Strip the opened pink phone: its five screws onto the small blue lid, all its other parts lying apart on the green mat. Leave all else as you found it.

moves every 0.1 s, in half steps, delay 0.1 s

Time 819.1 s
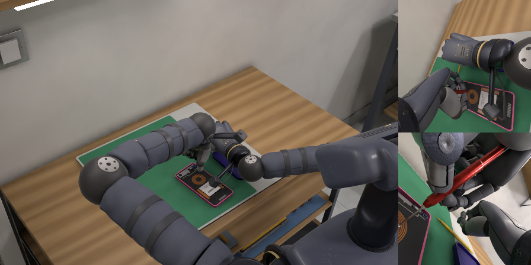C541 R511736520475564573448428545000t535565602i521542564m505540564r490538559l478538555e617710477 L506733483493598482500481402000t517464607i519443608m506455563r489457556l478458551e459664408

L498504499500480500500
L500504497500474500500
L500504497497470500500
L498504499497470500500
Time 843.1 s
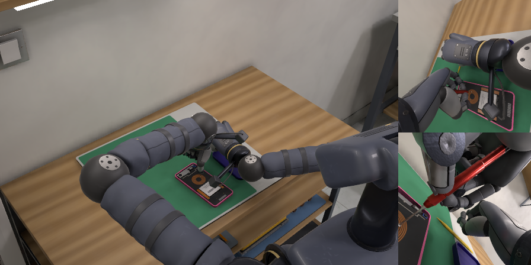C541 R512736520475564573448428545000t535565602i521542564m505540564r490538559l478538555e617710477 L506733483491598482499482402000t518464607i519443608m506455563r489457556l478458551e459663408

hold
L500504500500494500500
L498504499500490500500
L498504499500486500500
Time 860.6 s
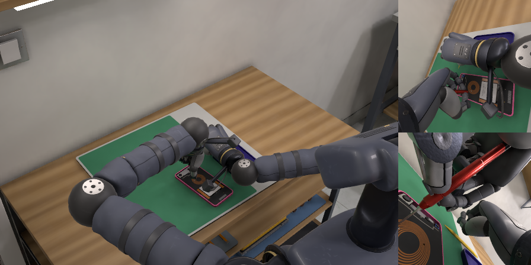C541 R507736516475564573448428545000t535565602i521542564m505540564r490538559l478538555e612711476 L502734479492598481498480402000t518464607i518443608m506455563r489457556l478458551e453673402

L502496504500552500500
L502494504500572500500
L502496501500586500500
L502498501500594500500t500493496i501505497
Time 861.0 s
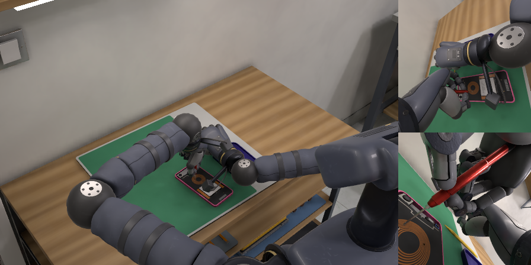C541 R507736516475564573448428545000t535565602i521542564m505540564r490538559l478538555e612711476 L502733480486598484463480409000t518464607i519443608m506455563r489457556l478458551e452675401

Re500500500 L503502500500598500500t500492496i501506497e507520514
L503502500500598500500
L503502500501588498500
L503502500501574498500
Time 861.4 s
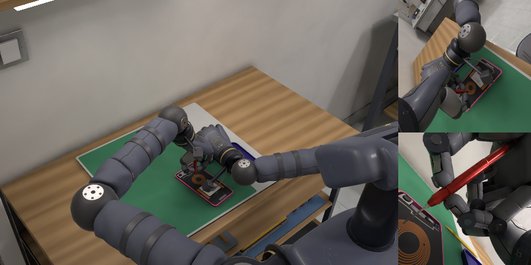C541 R507736516475564573448428545000t535565602i521542564m505540564r490538559l478538555e612711476 L502733480479598497412480456000t517464607i519443608m506455563r489457556l478458551e454679404

L501502498502556501500
L500502500502536501500t500494497i500504498e513498519
L500500500500516500500
L500500500499500502500
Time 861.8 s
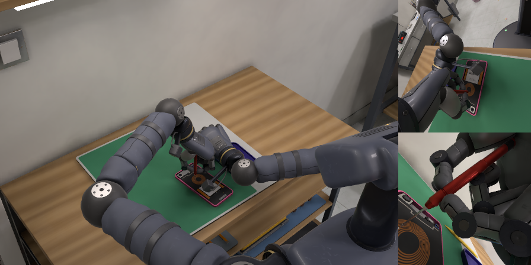C541 R507736516475564573448428545000t535565602i521542564m505540564r490538559l478538555e612711476 L502733481480598507402481497000t517464607i519443608m506455563r489457556l478458551e457682408

L500502500499492502500
L500502500500490500500
L500502500500488500500
L500502500500488500500
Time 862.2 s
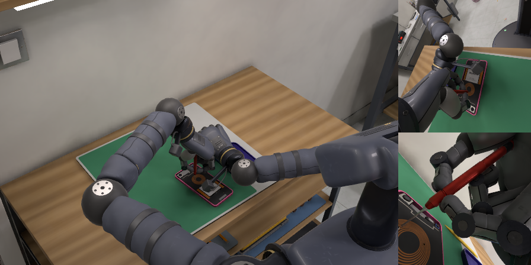C541 R507736516475564573448428545000t535565602i521542564m505540564r490538559l478538555e612711476 L502733481480598506402480494000t517464607i518443608m506455563r489457556l478458551e457681408

L498500499500488500500
L498500499500486500500
L500502500500488500500
L500502500500490500500
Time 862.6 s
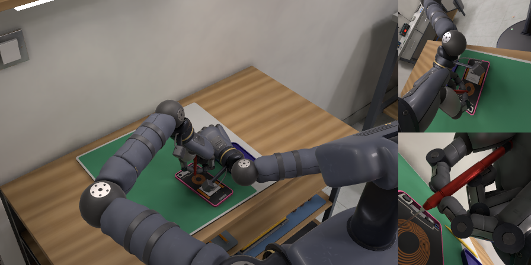C541 R507736516475564573448428545000t535565602i521542564m505540564r490538559l478538555e612711476 L502734481480598504403480485000t517464607i518443608m506455563r489457556l478458551e456681407

hold
hold
hold
L500502500500498500500t501493496i501505497
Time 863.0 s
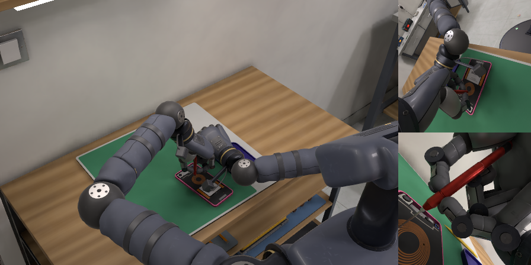C541 R507736516475564573448428545000t535565602i521542564m505540564r490538559l478538555e612711476 L502734481479598503404480480000t517464607i518443608m506455563r489457556l478458551e456681406

L500502500500496500500t501492496i501506497
L501502498500496500500
L500502497500496500500
hold
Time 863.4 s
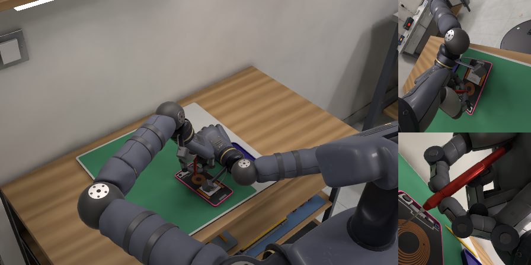C541 R507736516475564573448428545000t535565602i521542564m505540564r490538559l478538555e612711476 L502734481479598503404480478000t518464607i518443608m506455563r489457556l478458551e455681406

hold
L500502500
hold
hold
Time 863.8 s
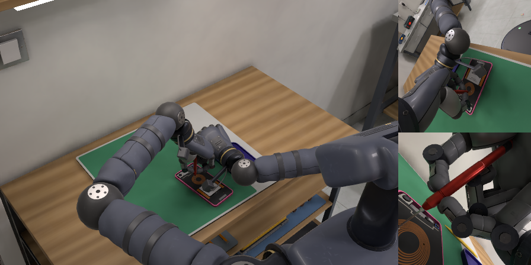C541 R507736516475564573448428545000t535565602i521542564m505540564r490538559l478538555e612711476 L502734480479598502405480477000t518464607i518443608m506455563r489457556l478458551e455681406

hold
L500502500500496500500
L500504500500490500500
L498504499500486500500
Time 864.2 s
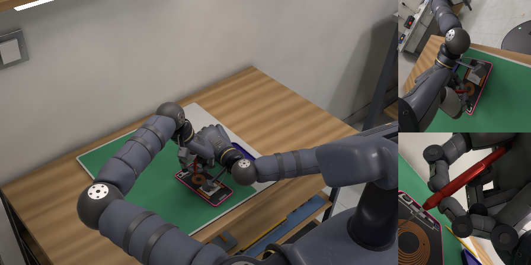C541 R507736516475564573448428545000t535565602i521542564m505540564r490538559l478538555e612711476 L502734480479598502405480476000t518464607i518443608m506455563r489457556l478458551e455681406

L498504499500480500500
L497504500500474500500
L497504500500472500500
L498504499500470500500e492490491
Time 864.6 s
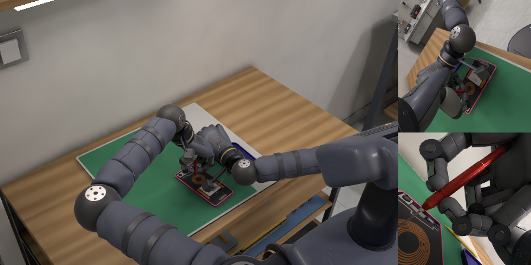C541 R507736516475564573448428545000t535565602i521542564m505540564r490538559l478538555e612711476 L502734480479598499409481462000t518464607i518443608m506455563r489457556l478458551e454681404

L498504499500470500500
L497504500500470500500
L497504500500468500500
L498504499500468500500
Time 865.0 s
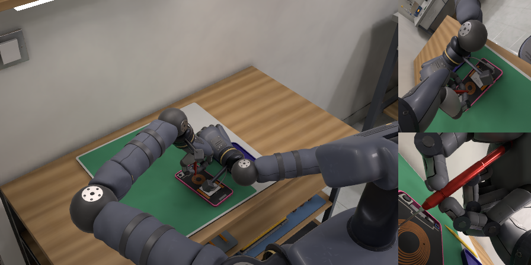C541 R507736516475564573448428545000t535565602i521542564m505540564r490538559l478538555e612711476 L502734480480598495420481443000t518464607i518443608m506455563r489457556l478458551e453679402

L498504499500470500500
L500504500499470502500e498484496
L500504500499470502500
L500504500500470500500
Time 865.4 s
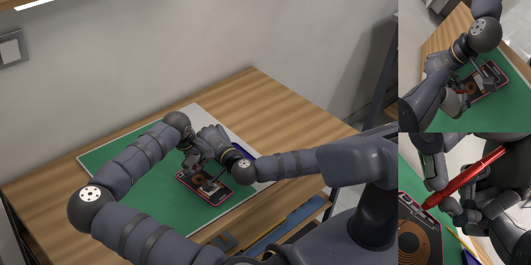C541 R507736516475564573448428545000t535565602i521542564m505540564r490538559l478538555e612711476 L502734480482598490435481426000t518464607i518443608m506455563r489457556l478458551e452677401

L498504499500468500500
L498504499500468500500
L498504499500470500500
L498504499500470500500
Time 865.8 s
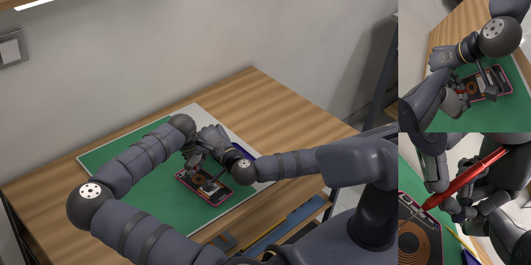C541 R507736516475564573448428545000t535565602i521542564m505540564r490538559l478538555e612711476 L502734480484598486454481413000t518464607i518443608m506455563r489457556l478458551e452675401

L498504499500468500500
L500504500500468500500
L500504500499470502500
L500504500499470502500
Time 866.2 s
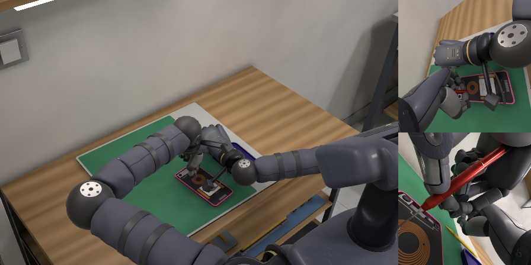C541 R507736516475564573448428545000t535565602i521542564m505540564r490538559l478538555e612711476 L502734479488598484475481405000t518464607i519443608m506455563r489457556l478458551e452674401

L500504500500470500500e506488508
L500504500500476500500
L498504499500484500500
L500504500500492500500
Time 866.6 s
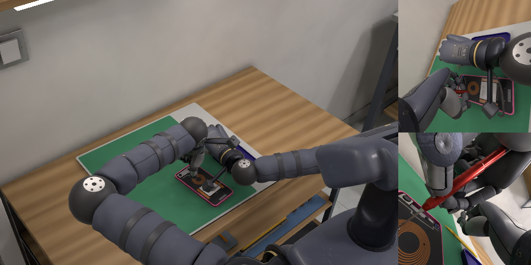C541 R507736516475564573448428545000t535565602i521542564m505540564r490538559l478538555e612711476 L502734479492598481495481402000t518464607i519443608m506455563r489457556l478458551e453672403

hold
hold
L500500500
L500496500500502500500
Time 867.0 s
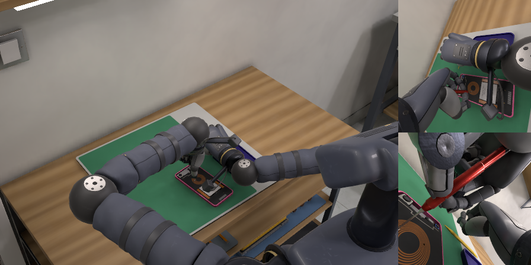C541 R507736516475564573448428545000t535565602i521542564m505540564r490538559l478538555e612711476 L502734479492598481498481402000t518464607i519443608m506455563r489457556l478458551e453672403

L499494502500514500500
L500494503500530500500
L502494501500552500500
L502496501500572500500
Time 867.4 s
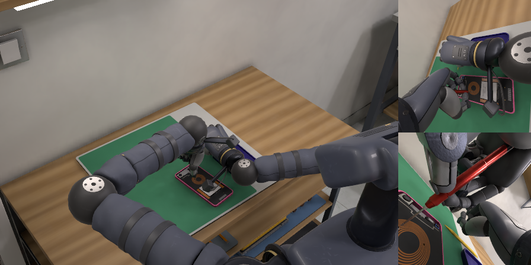C541 R507736516475564573448428545000t535565602i521542564m505540564r490538559l478538555e612711476 L502733480490598482487481403000t518464607i518443608m506455563r489457556l478458551e453672402

L502498501500586500500
L502500501500594500500
L502500501500598500500
L503500500500598500500e512522523
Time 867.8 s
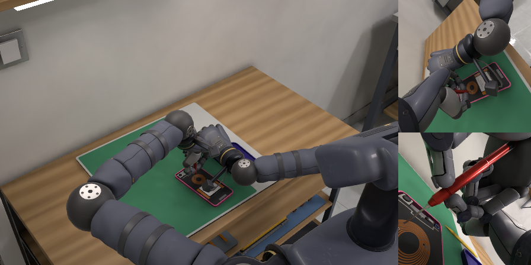C541 R507736516475564573448428545000t535565602i521542564m505540564r490538559l478538555e612711476 L502733480481598491434480428000t518464607i518443608m506455563r489457556l478458551e452677401

L503502500501588498500
L503502500501574498500
L501502498500554500500e516504524
L500502500502536501500
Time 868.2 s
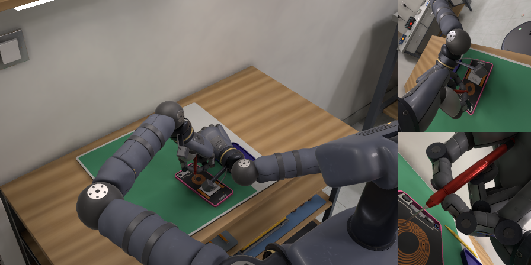C541 R507736516475564573448428545000t535565602i521542564m505540564r490538559l478538555e612711476 L502733481480598504403481483000t518464607i518443608m506455563r489457556l478458551e456681406

hold
L500500500499502502500
L500502500499494502500t500493496i501505497
L500502500500490500500t499494497i501504498
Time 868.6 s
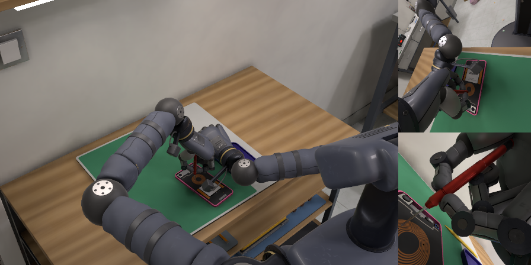C541 R507736516475564573448428545000t535565602i521542564m505540564r490538559l478538555e612711476 L502733481481598507402481498000t518464607i518443608m506455563r489457556l478458551e457681408

L500500500500486500500
L500500500500486500500
L500500500500488500500
L498502499500488500500
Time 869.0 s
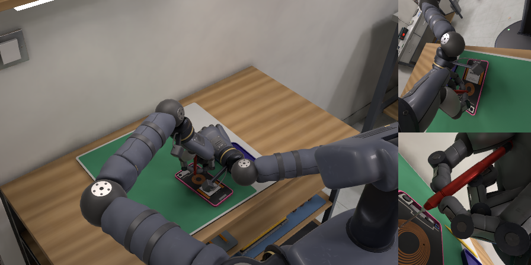C541 R507736516475564573448428545000t535565602i521542564m505540564r490538559l478538555e612711476 L502734481480598505402481489000t517464607i519443608m506455563r489457556l478458551e456681408

L498502499500488500500
L500502500500490500500
L500502500500494500500
hold
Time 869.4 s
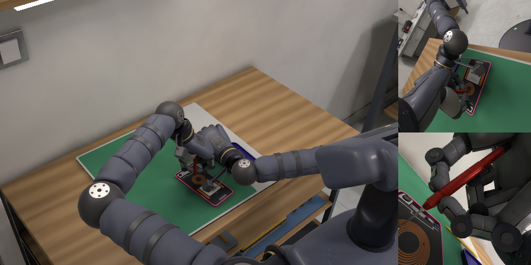C541 R507736516475564573448428545000t535565602i521542564m505540564r490538559l478538555e612711476 L502734481480598503404481481000t517464607i519443608m506455563r489457556l478458551e456681406

Lt501493496
Li501505497
Lt501492496i501506497
hold
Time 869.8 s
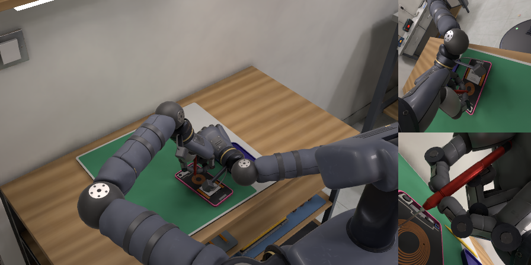C541 R507736516475564573448428545000t535565602i521542564m505540564r490538559l478538555e612711476 L502734481480598503404481480000t517464607i519443608m506455563r489457556l478458551e455681406

hold
hold
L500502500500498500500
L501502498500496500500
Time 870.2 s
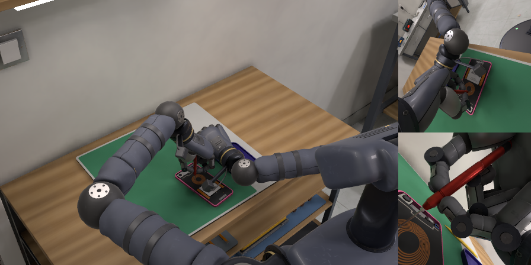C541 R507736516475564573448428545000t535565602i521542564m505540564r490538559l478538555e612711476 L502734481480598503404481480000t517464607i519443608m506455563r489457556l478458551e455681406

L501502498500496500500
L500502500500496500500
hold
hold
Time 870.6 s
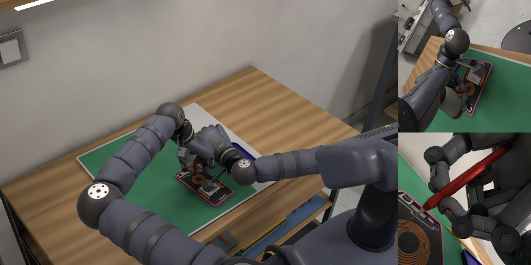C541 R507736516475564573448428545000t535565602i521542564m505540564r490538559l478538555e612711476 L502734481480598503404481477000t517464607i519443608m506455563r489457556l478458551e455681406

hold
L498502499500496500500
L498504499500490500500
L500504500500484500500
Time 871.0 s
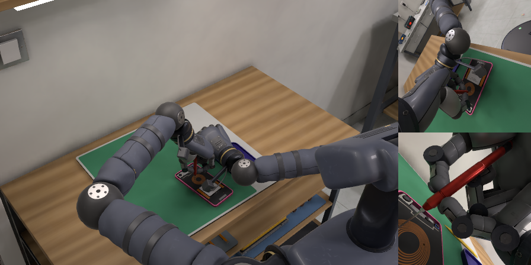C541 R507736516475564573448428545000t535565602i521542564m505540564r490538559l478538555e612711476 L502734480480598502405481476000t517464607i519443608m506455563r489457556l478458551e455681406

L498504499500480500500
L498504499500476500500
L498504499500472500500e492492488
L497504500500470500500
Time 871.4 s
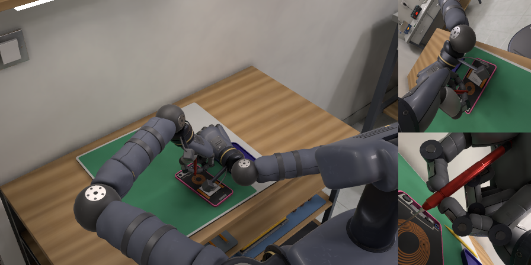C541 R507736516475564573448428545000t535565602i521542564m505540564r490538559l478538555e612711476 L502734480480598500409481462000t517464607i519443608m506455563r489457556l478458551e454680404

L497504500500470500500
L497504500500468500500
L498504499500468500500
L498504499500470500500e497488495
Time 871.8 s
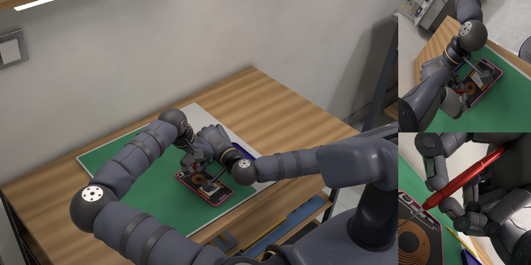C541 R507736516475564573448428545000t535565602i521542564m505540564r490538559l478538555e612711476 L502734480480598495420481443000t517464607i519443608m506455563r489457556l478458551e453679402

L498504499499470502500
L498504499499468502500
L498504499500468500500
L498504499500470500500
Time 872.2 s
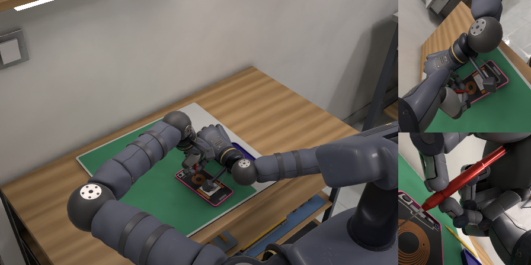C541 R507736516475564573448428545000t535565602i521542564m505540564r490538559l478538555e612711476 L502734480482598490435481426000t517464607i519443608m506455563r489457556l478458551e452676401

L498504499500470500500
L500504500500470500500
L498504499500470500500
L498504499500468500500e503486503
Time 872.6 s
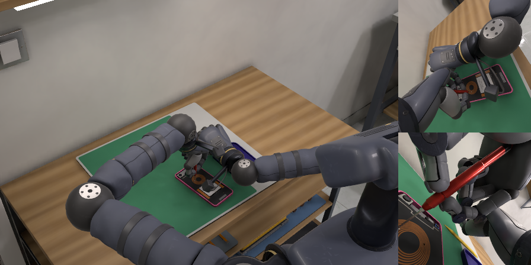C541 R507736516475564573448428545000t535565602i521542564m505540564r490538559l478538555e612711476 L502734480485598487453481414000t517464607i519443608m506455563r489457556l478458551e452675401

L498504499500468500500
L500504500499470502500
L500504500499470502500
L498504499500468500500
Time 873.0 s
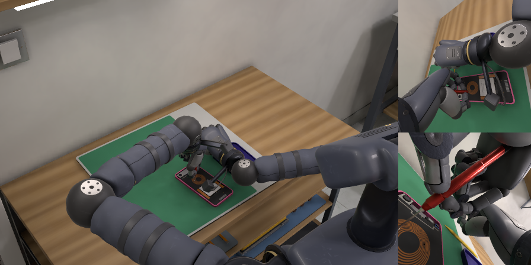C541 R507736516475564573448428545000t535565602i521542564m505540564r490538559l478538555e612711476 L502734479488598483475481405000t517464607i519443608m506455563r489457556l478458551e452673401

L498504499500470500500
L500504500500476500500
L500504500500484500500
L500504500499492502500
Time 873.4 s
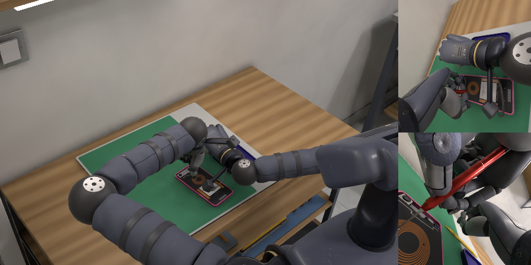C541 R507736516475564573448428545000t535565602i521542564m505540564r490538559l478538555e612711476 L502734479492598481495481402000t517464607i519443608m506455563r489457556l478458551e453672402

hold
hold
hold
L500500500
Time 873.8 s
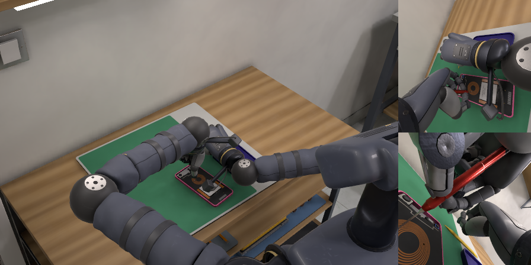C541 R507736516475564573448428545000t535565602i521542564m505540564r490538559l478538555e612711476 L502734479492598481499480402000t517464607i519443608m506455563r489457556l478458551e454672403

L500496500500502500500
L500494500500514500500
L500494503503530500500
L502496501501552498500
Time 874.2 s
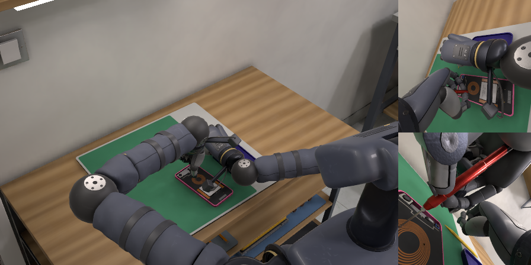C541 R507736516475564573448428545000t535565602i521542564m505540564r490538559l478538555e612711476 L502733479491598481494480402000t517464607i519443608m506455563r489457556l478458551e453672403

L500496500500572500500e492504488
L502496501500586500500
L502498501500594500500
L503502500500598500500
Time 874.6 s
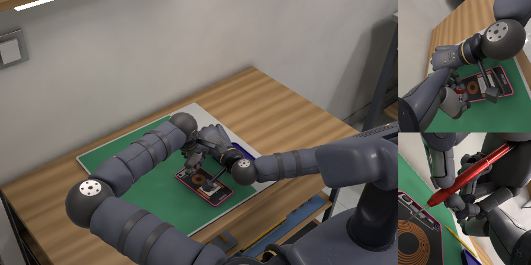C541 R507736516475564573448428545000t535565602i521542564m505540564r490538559l478538555e612711476 L502732480483598488448481417000t517464607i519443608m506455563r489457556l478458551e452674401

L502502501500598500500
L502502501500588500500
L503502500501574498500e517510527
L501502498503554500500
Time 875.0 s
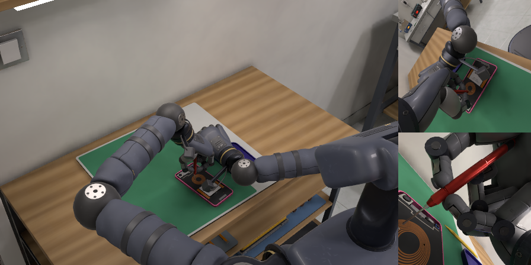C541 R507736516475564573448428545000t535565602i521542564m505540564r490538559l478538555e612711476 L502733481480598501406481470000t517464607i519443608m506455563r489457556l478458551e455680405

L500500500502536501500
hold
L500502500499502502500
L500502500500494500500
